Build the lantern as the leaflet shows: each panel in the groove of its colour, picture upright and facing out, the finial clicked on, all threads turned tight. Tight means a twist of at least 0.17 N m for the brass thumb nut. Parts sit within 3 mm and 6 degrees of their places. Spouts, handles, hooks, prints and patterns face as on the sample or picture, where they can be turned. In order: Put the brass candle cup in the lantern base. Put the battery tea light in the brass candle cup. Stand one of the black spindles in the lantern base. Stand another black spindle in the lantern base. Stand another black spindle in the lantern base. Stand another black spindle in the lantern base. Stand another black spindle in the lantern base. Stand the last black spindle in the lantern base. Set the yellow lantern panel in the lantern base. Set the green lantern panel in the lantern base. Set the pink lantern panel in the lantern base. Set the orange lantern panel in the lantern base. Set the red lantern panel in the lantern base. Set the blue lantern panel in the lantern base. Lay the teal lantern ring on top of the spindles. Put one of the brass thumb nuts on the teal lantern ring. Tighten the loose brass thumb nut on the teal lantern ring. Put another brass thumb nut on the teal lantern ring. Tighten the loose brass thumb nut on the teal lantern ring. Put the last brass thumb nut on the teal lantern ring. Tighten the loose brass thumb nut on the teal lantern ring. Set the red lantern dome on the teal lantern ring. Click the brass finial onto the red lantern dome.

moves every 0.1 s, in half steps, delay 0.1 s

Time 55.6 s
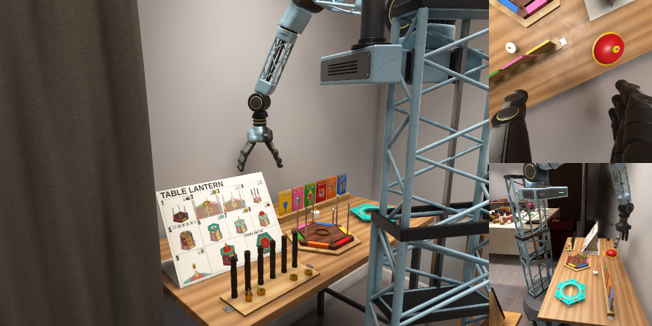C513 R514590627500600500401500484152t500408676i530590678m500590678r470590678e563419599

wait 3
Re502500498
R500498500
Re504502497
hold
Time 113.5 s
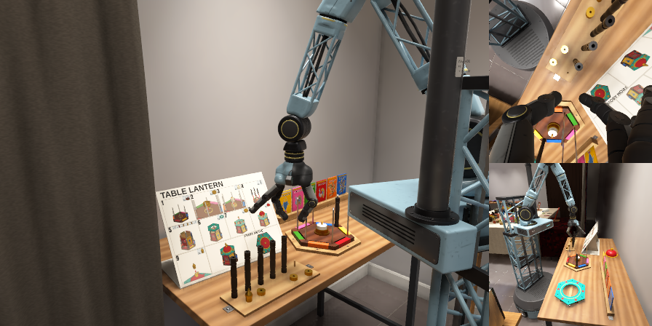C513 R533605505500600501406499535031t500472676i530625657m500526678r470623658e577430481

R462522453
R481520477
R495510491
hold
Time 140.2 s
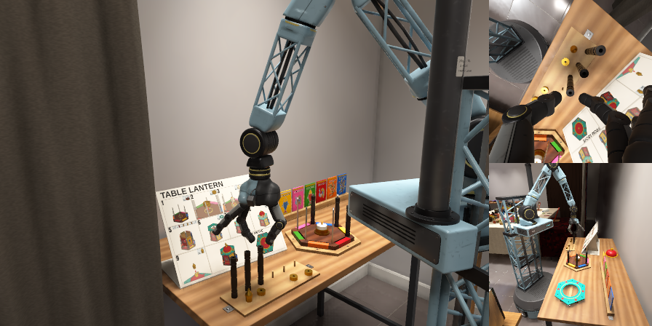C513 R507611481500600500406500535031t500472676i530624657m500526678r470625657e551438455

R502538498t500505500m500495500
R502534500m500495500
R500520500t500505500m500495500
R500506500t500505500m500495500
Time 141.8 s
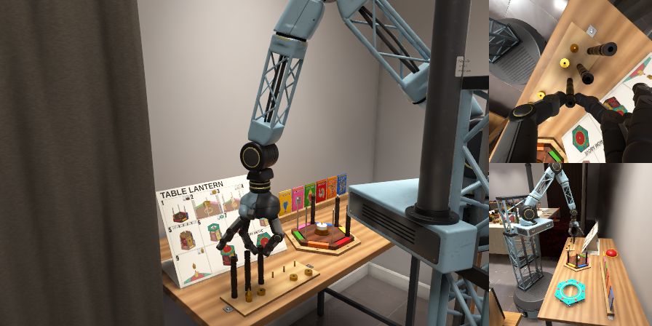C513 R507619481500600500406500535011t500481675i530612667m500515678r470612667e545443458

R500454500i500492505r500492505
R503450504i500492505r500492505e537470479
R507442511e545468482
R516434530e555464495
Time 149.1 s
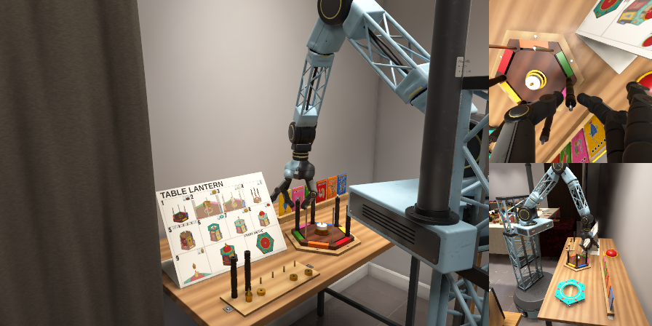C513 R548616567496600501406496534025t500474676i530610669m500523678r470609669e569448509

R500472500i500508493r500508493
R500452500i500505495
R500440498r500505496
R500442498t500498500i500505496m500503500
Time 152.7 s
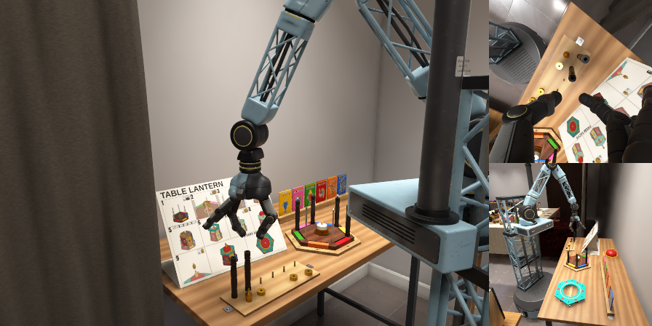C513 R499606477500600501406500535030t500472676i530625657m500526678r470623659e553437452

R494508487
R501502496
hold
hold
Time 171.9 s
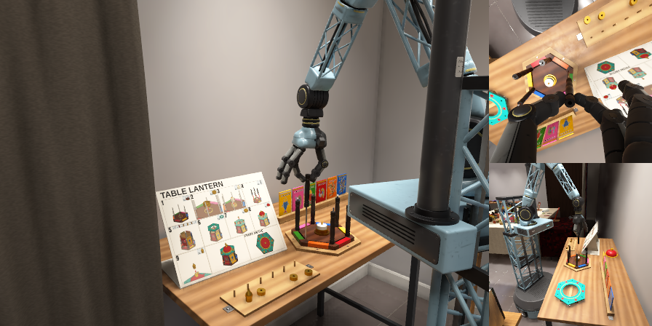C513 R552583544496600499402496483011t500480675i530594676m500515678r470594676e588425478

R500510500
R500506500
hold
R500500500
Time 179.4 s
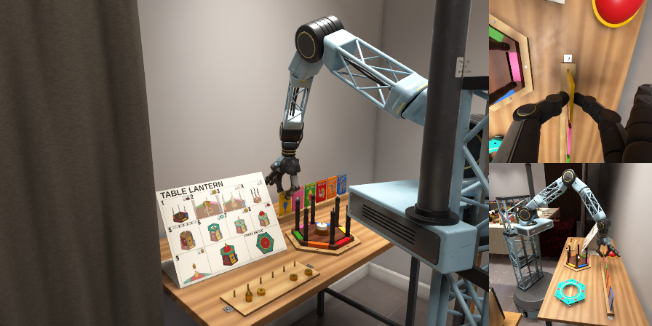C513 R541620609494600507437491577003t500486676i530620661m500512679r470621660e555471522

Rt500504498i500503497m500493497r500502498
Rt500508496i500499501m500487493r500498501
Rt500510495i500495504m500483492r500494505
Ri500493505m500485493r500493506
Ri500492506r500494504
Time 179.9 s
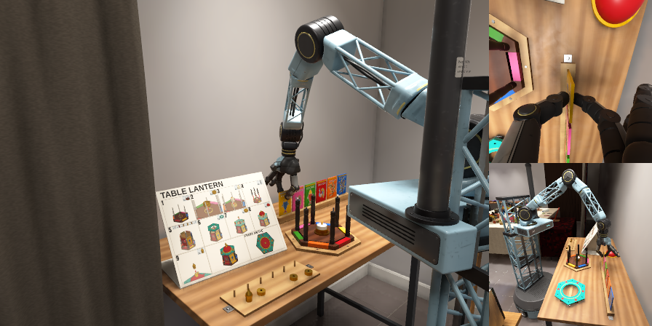C513 R541620609494600507437491577000t500487675i530618663m500510677r470616664e555471522

R500490500i500492505r500495504
R500474500i500492505r500495503
R500462500r500494504
R500460500500498498500i500493504
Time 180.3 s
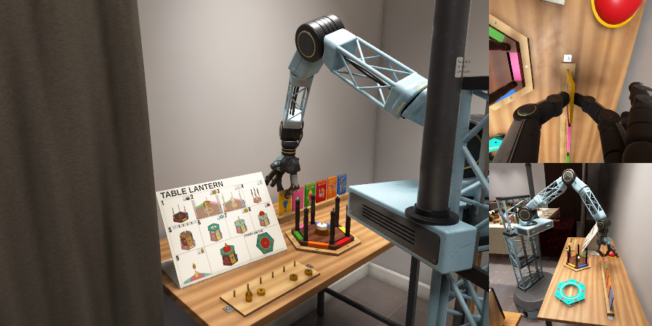C513 R541618609494600507437491577000t500487675i530608670m500510677r470610669e555469521

R500458500500494498500i500493504r500495503e500480482
R500450500500490500500e507474481
R504432497500484500500
R511414491498476500500
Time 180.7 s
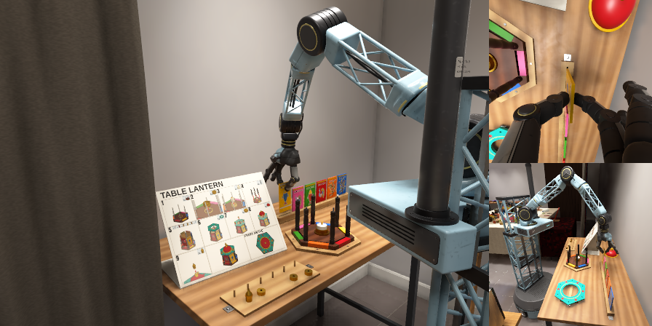C513 R541609609495600507434491575000t500487675i530601674m500510677r470604673e556465517

R521400480498470498500i500498501m500485493r500498501
R536400468498466498500
R552410454500464498500e555424451
R568426442498464500500e561426449
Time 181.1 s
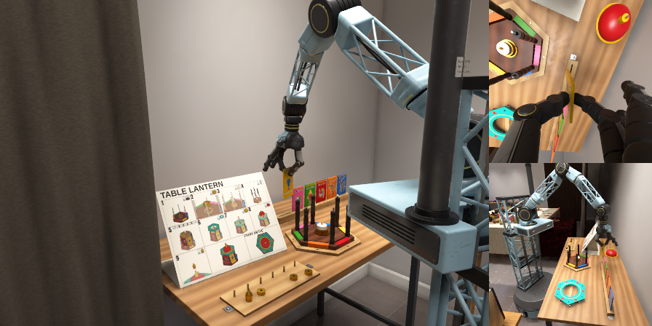C513 R544591606494600506421492561000t500487675i530599675m500510677r470602674e564452510

R577444433498466500500i500499500r500498501
R584460428498470498500
R586468424498470498500
R587470422498470498500i500497501r500498500
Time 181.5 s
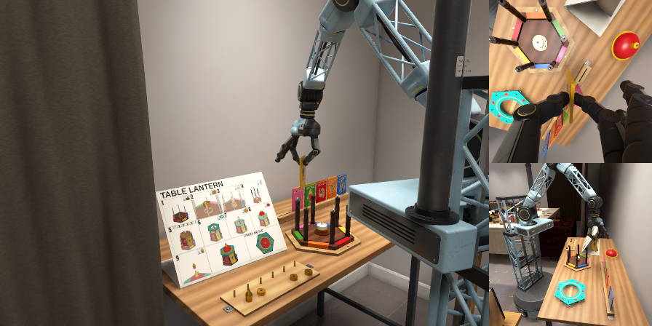C513 R559578593493600504409492540000t500487675i530597675m500510677r470601674e578438500

R586470424498470500500
R586470424498470500500r500498501
R584480424498468500500r500496502
R584498426498466500500e552472458
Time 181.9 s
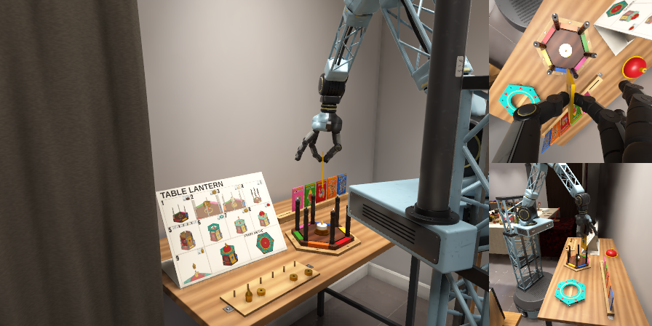C513 R576572578492600503402492520000t500487675i530595676m500510677r470598675e593427490

R573524435498464500500
R555552451498464498500
R536566470498468498500
R518566484498476500500
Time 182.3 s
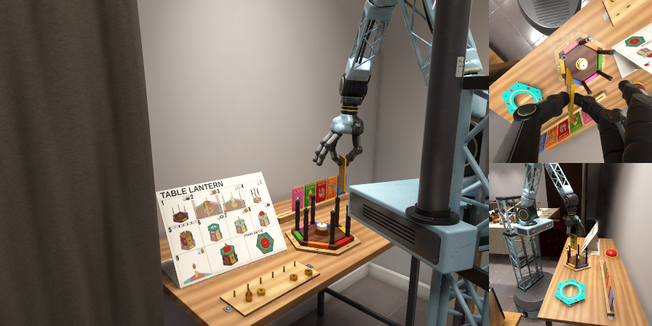C513 R591576565492600501400492496000t500487675i530595676m500510677r470595676e601423485

R507556495500484500500
R502546498
R500550500500498500500
R500566500
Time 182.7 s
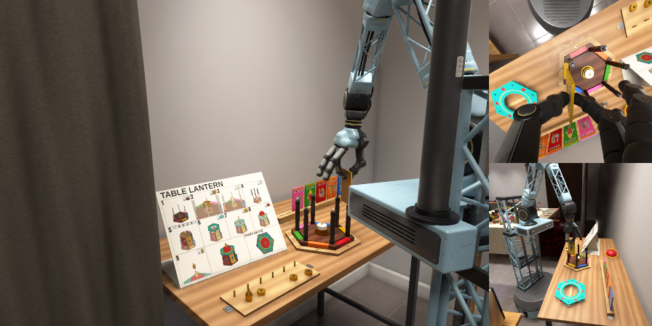C513 R593588563492600499402492483000t500487675i530595676m500510677r470595677e600427493

R502582500
R502588500e487542571
R500580500
R498562500
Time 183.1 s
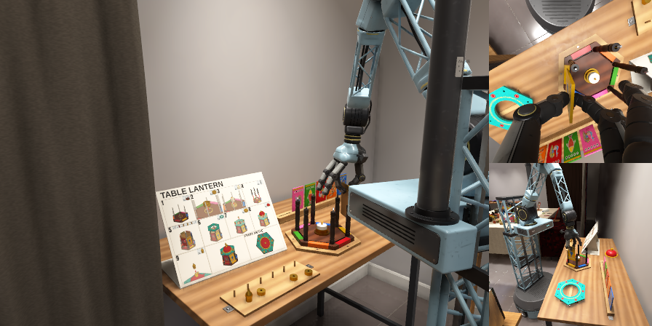C513 R593603563492600498402492483000t500487675i530595676m500510677r470595677e598434505

R500536500
R500514500
hold
hold
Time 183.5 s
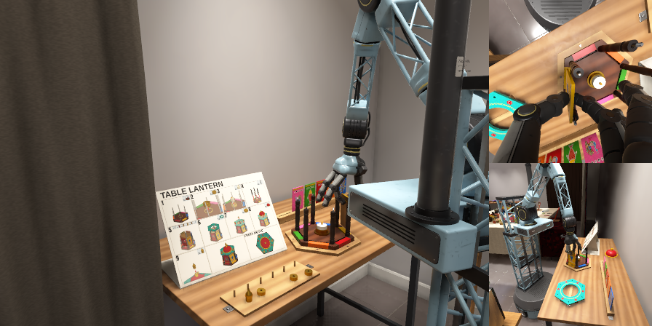C513 R593612563492600499402492483000t500487675i530595676m500510677r470595677e597439513

hold
hold
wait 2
R494504499500500502500
R488508498
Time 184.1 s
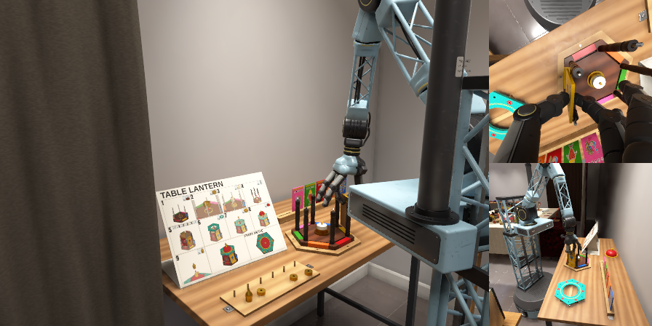C513 R593612563492600499402492483000t500487675i530595676m500510677r470595677e598439513

R488512498498500502500
R490512499498500502500
R494508499
R498502500500500502500
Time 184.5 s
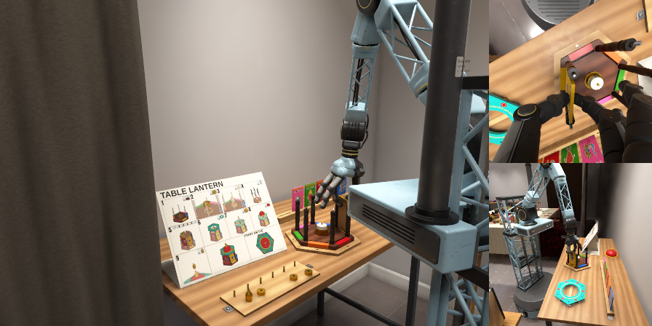C513 R591614563490600498402490483000t500487675i530595676m500510677r470595677e598440515

hold
hold
hold
R500502498
hold
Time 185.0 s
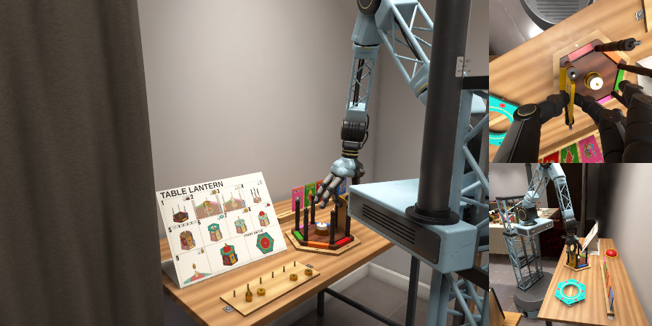C513 R590614563490599498402490483000t500487675i530595676m500510677r470595677e598440515

R500504498
R500506500
R500508500
R500508500
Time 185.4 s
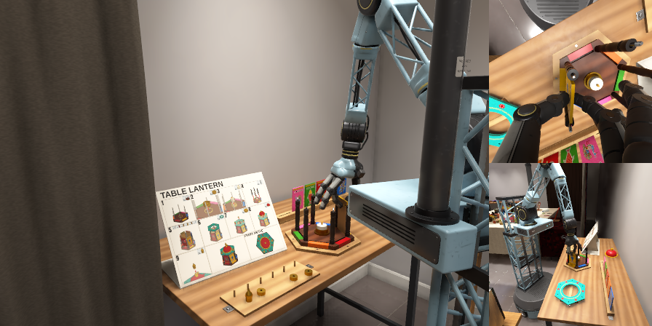C513 R590615563490599498402490483000t500487675i530595676m500510677r470595677e598441516

R500506500
hold
hold
hold
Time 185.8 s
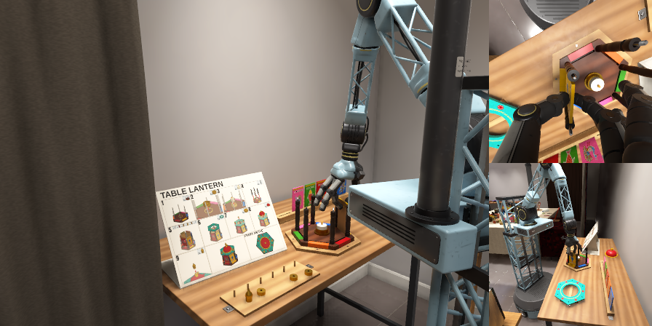C513 R590616563490599498402490483000t500487675i530595676m500510677r470595677e598442517

R500502500500506500500t500507498m500489496
R500506500500510500500t500505499m500491497
R500508498500510500500t500503499i500501500m500493498r500501499
R500508498500508500500t500503499i500504498m500494498r500504498
R500508500t500502499i500507496m500495498r500508496
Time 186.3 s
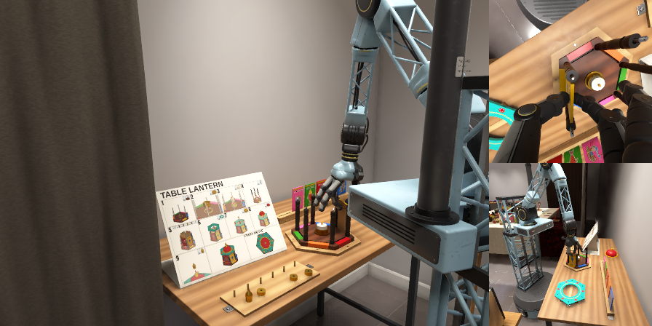C513 R590617563490599498401490488001t500487676i530595676m500511678r470595677e598442518

R500506502i500510495m500496498r500510495
R500504502t500502499i500510494r500510494
R500504500i500510495m500497499r500509494
Rt500501500i500508495r500508495
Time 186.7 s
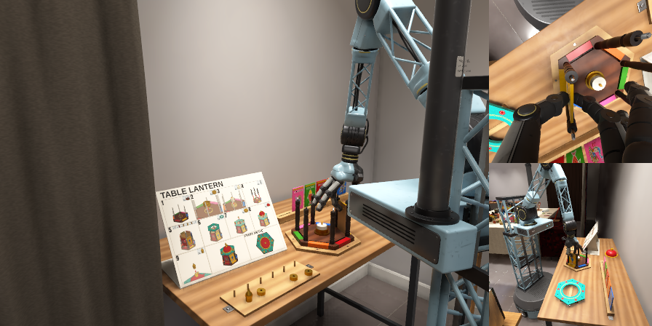C513 R590618563490599498401490490001t500486676i530604671m500511678r470604672e598443519

Ri500507496m500497499r500507496
Ri500504497m500497499r500506497
Ri500504497r500504497
hold
Rt500501500i500501499m500499500r500500499
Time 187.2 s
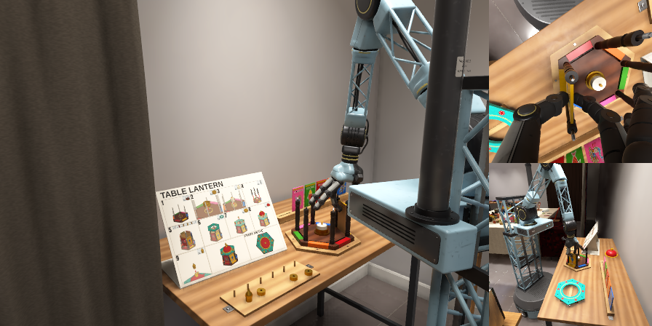C513 R590619563490599498401490490002t500486676i530614666m500511678r470615665e598443519

Rt500501500i500498501m500499500r500499501
Rt500499500m500501500
Ri500499501
Rt500498500m500501500
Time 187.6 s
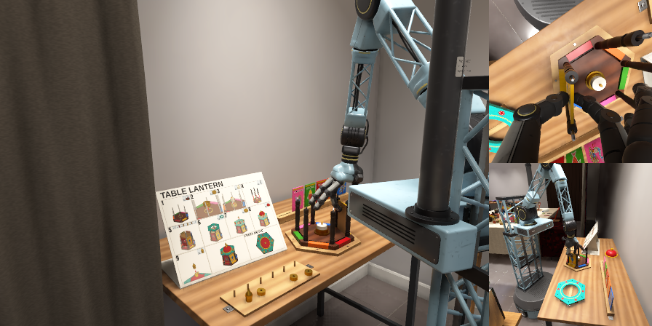C513 R590619563490599498401490490003t500485676i530613666m500512678r470614665e598443519

Rt500498500m500502500
Rt500495500m500505500r500501499
Rt500492500i500505496m500508500r500506496
Ri500508494m500508500r500508494
Ri500509493r500508493
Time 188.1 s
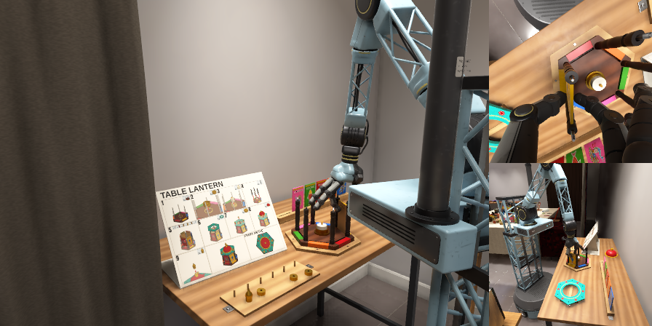C513 R590619563490599498401490490015t500480676i530616664m500518678r470617663e598443519

Ri500506495r500505495
Ri500503497
Ri500502498r500505496
Rr500505496
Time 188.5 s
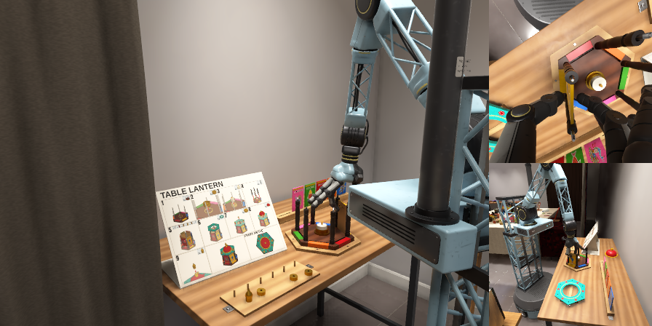C513 R590619563490599498401490490022t500476676i530623658m500522678r470619662e598443519

hold
Rr500504496
Rr500502498
hold
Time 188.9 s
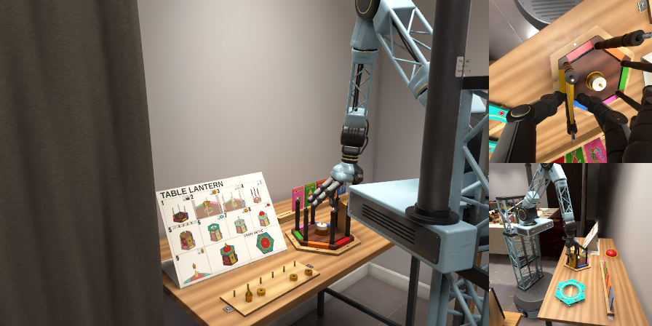C513 R590619563490599498401490490022t500476676i530624657m500522678r470624658e598443519

R500498498
R500484498
R500468500
R500456500e489474460
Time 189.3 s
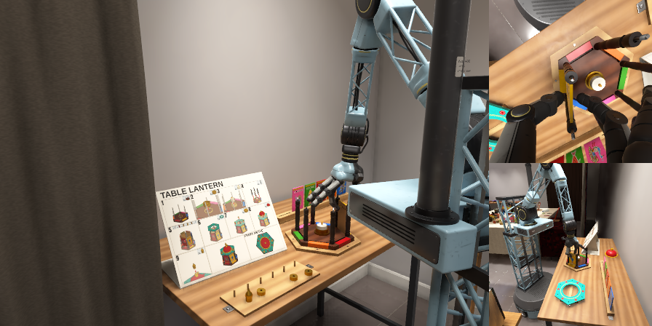C513 R590617562490599498401490490022t500476676i530624657m500522678r470625657e598442518

R502452500500502500500t500501500m500499500
R499454504500506500500
R499454510500514498500
R494452531498524498500
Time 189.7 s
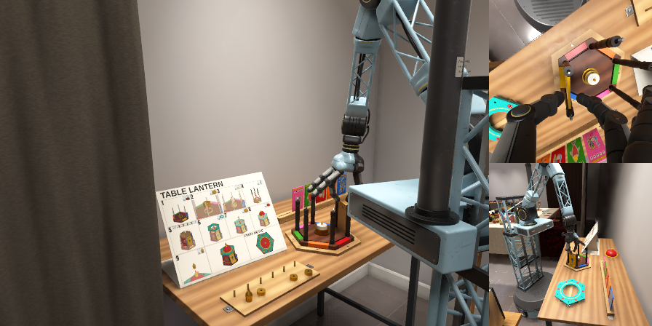C513 R590608563489599499401489493021t500477676i530624657m500521678r470625657e597437510

R487452553498532498500
R481464582498538498500
R477480600500540498500e451530524
R474496612500540498500e447544540
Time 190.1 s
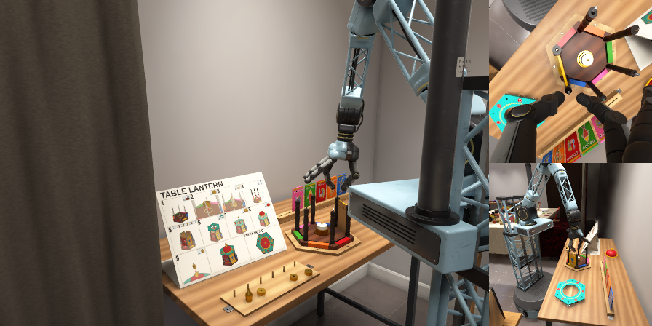C513 R588599575491600500402491516020t500477676i530624657m500521678r470625657e592436506

R473506614500538498500e449552548
R476510612500536498500e455558551
R476510612502534500500e457558551
R476510612502534500500
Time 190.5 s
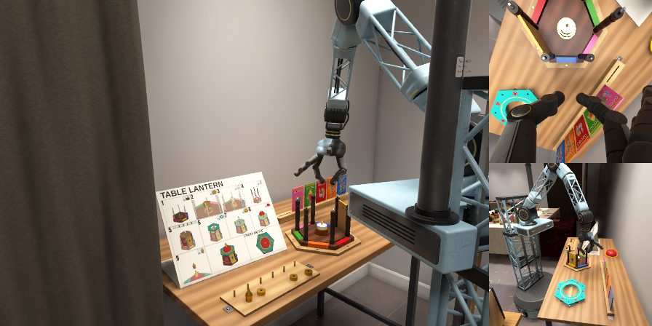C513 R582600598493600502409493541020t500477676i530624657m500521678r470625657e582446515

R476510612502536500500
R476512612504536501500
R474512610504534501500e468572548
R477514600504532501500
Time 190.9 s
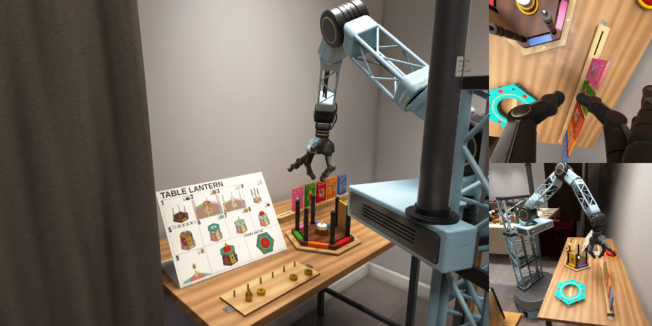C513 R577602620494600504422492562020t500477676i530624657m500521678r470625657e574459526

R481520586502530500500
R488522559502524500500
R494522531504516502500
R498514512504508502500
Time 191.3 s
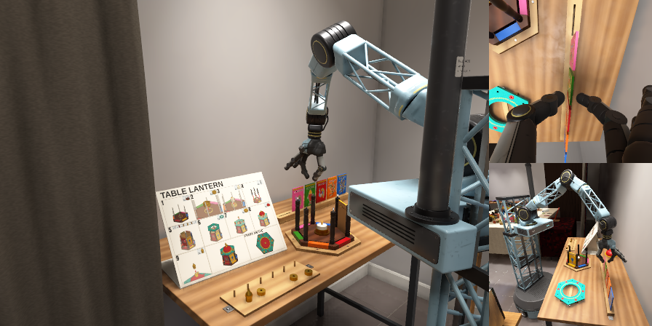C513 R573606635495600505435493576020t500477676i530624657m500521678r470625657e569473534

hold
hold
hold
hold
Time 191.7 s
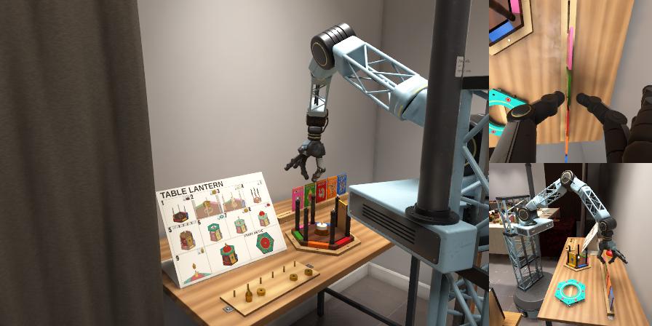C513 R573607636494600507437491577020t500477676i530624657m500521678r470625657e569475535

hold
hold
R500510500
R500520500500498498500
R500530502
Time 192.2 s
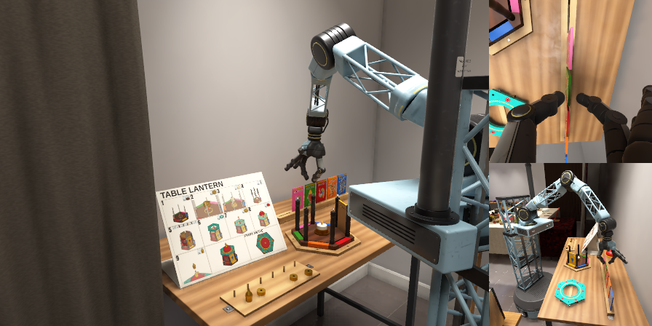C513 R573608636494600507437491577020t500477676i530624657m500521678r470625657e570475535

R500532500
R500534500
R502534500t500503500m500498500e495520509
R500532500t500506500m500495500e495520509
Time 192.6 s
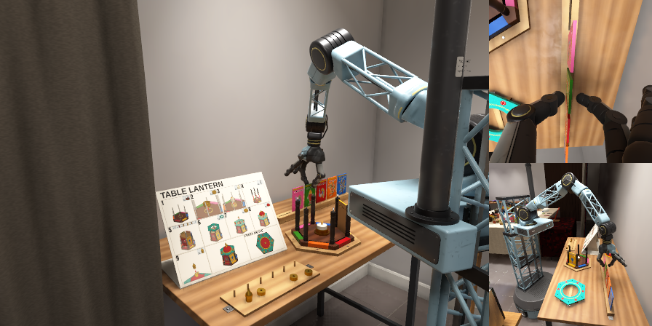C513 R573615636495600507436492577020t500477676i530624657m500521678r470625657e569478538

R500526500m500495500e497516508
R500514500t500506500m500494500e499508504
Rt500506500m500494500e500504502
Rt500506500m500494500
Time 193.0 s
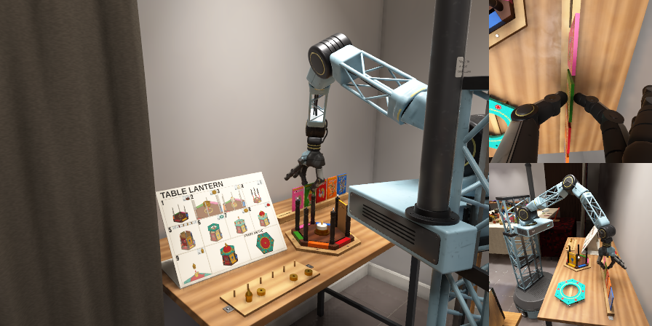C513 R573619636495600507436492577008t500483676i530624657m500515678r470625657e568481539

Rt500506500m500494500
Rt500503500m500497500
R500500500t500504498i500499501m500493497r500498501
Rt500507496i500493506m500487494r500493506
Rt500511494m500483491r500493506
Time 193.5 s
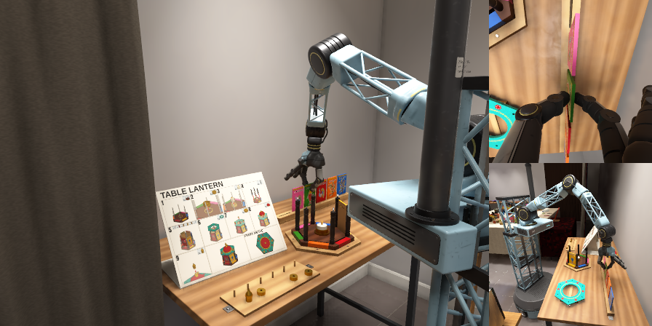C513 R573619636495600507436491577001t500487677i530624657m500512679r470624657e568481539

Ri500492506r500492506
Rt500511495i500492506m500483492r500492506
Ri500492506m500483493r500492506
R500490500i500492505r500492505
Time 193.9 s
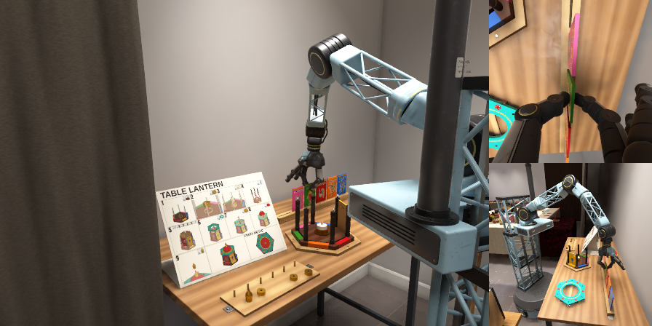C513 R573619636495600507436491577000t500488675i530615665m500511678r470615664e568482539

R500474500i500492505r500492505
R500462500i500492505r500492505
R500460500500502500500i500492505r500492505
R500460498498508500500i500492504r500492505
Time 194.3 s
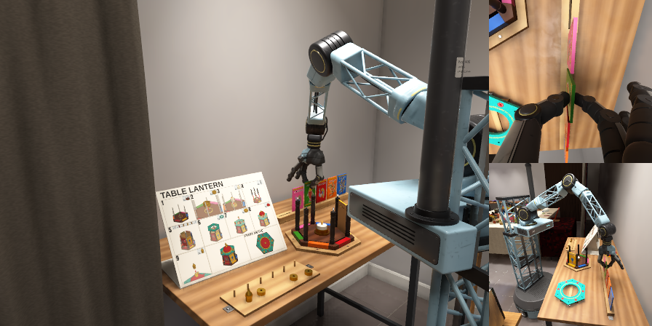C513 R573615637495600507436491577000t500488675i530606671m500511678r470606671e569479538

R500454498498516500500
R500436500498524502500e489476478
R500416500498534502500i500496502
R499400496496544499500
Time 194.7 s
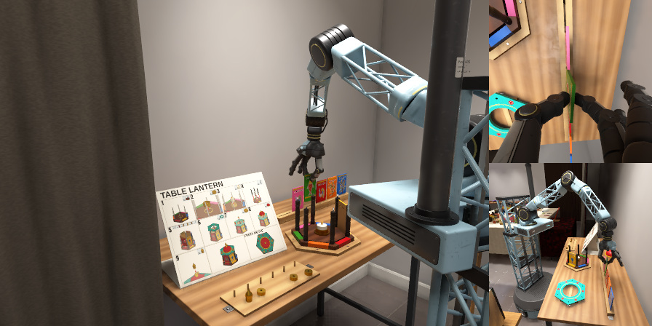C513 R573606636495600507444492583000t500488675i530598675m500511678r470598675e568475534

R495390489496552499500
R489392472496558499500e471460446
R482402449496562499500
R473424424496564498500
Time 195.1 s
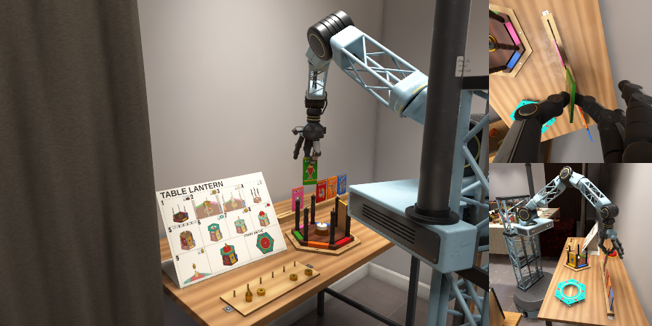C513 R573585634497600506476493597000t500488675i530595677m500511678r470598675e564467526

R468446407496562498500
R465468395496558499500e451462407
R464486388496554499500
R462494386496552498500
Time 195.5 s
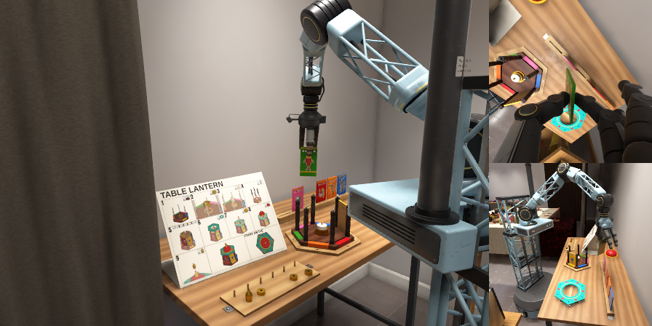C513 R567573617500600505518495598000t500488675i530595677m500511678r470598675e556457508

R462496386496550498500
R462496386498550498500e460478402
R462496386498550498500
R462498386498550498500
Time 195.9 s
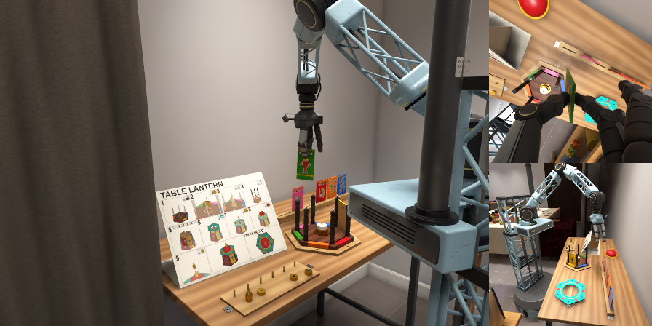C513 R560571595502600504552496585000t500488675i530594677m500511678r470598675e548451489

R464498388498548498500
R466504391498550498500e489480410
R464516390499556496500e487488414
R466534403499558496500e471508424
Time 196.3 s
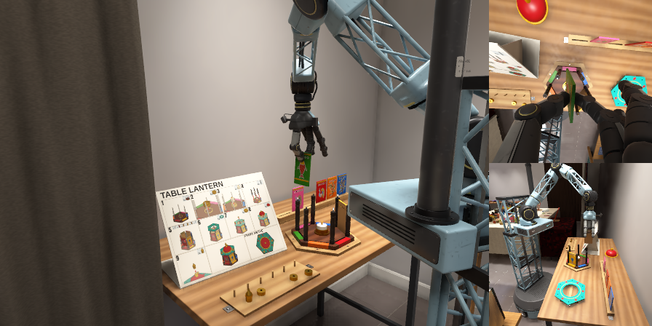C513 R553571572504600503578495562000t500488675i530594677m500511678r470598675e544447469

R473552424501556496500e453532444
R484562450500548498500e450542467
R493560473500538498500e457540490
R497550490500524498500e467534506
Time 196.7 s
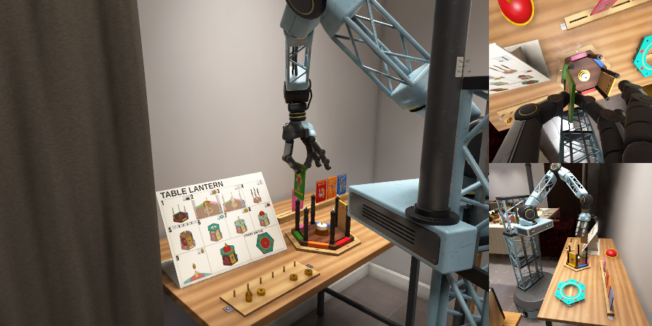C513 R548580556507600502596493529000t500488675i530594677m500511678r470598676e537451456

R498542498500512500500e478524513
R500548500500504500500
R502564500
R500580500
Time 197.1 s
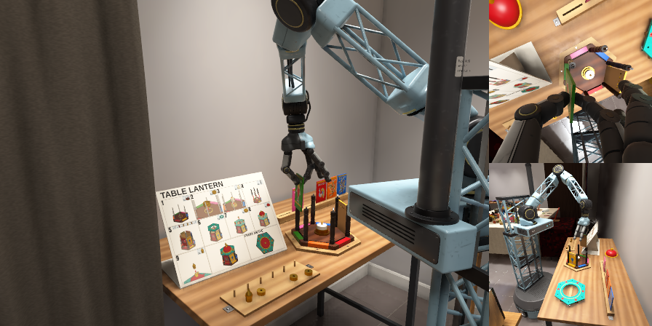C513 R547589555508600501598492517000t500488675i530594677m500511678r470598676e531457458

R500588500e475542539
R500582500e475542535
R502564500e480534528
R500540500
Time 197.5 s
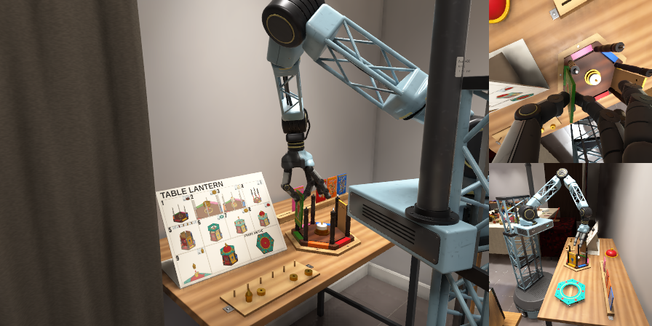C513 R547606555509600501598492517000t500488675i530594677m500511678r470598676e526465466

hold
hold
R500498500
hold
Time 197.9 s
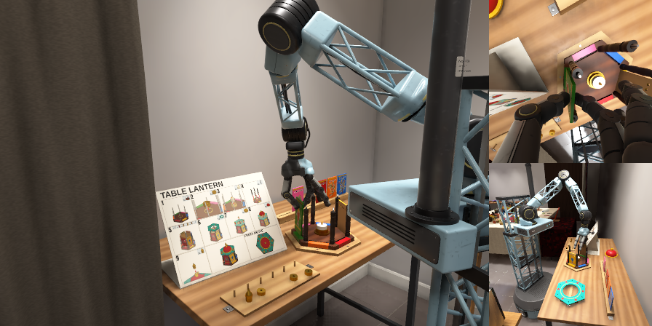C513 R547611555508600501598492517000t500488675i530594677m500511678r470598676e525467468

hold
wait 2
R506504501500500498500
R512508502501502496500
R512512502501502494500
